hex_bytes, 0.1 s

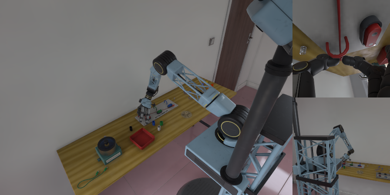R -110 1019 1133, -46 81 -37, 36 -21 -91, 5, tips 0 -16 158, 30 110 168, 0 12 160, -30 111 167. Base. Camera 1051, -3 59 81, 100 5 0

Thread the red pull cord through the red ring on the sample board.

7D680F7F7800800800FFF800800800800800800800800800800800800800800800
